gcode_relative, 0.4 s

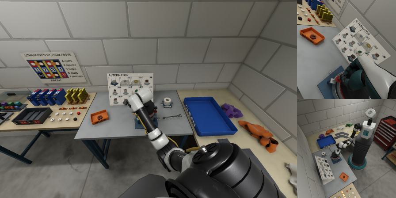R 522 -304 181, 0 0 -100, 98 -20 0, 2, tips 15 35 124, 17 57 126, 7 45 63, -10 43 56, -22 42 51. Base. Head -37 41. Camera 59 -54 733, 60 -45 -66, -60 -80 0

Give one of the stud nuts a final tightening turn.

G91 G1 X0.0 Y0.0 Z0.0 A0.0 B0.0 C0.0 S10.1
M100 (thumb) -2.2 -12.7 2.8
M100 (index) -2.6 14.9 2.0
M100 (middle) 0.1 -0.2 2.4
M100 (ring) 0.1 -2.2 2.8
M100 (little) 0.2 -2.0 2.0
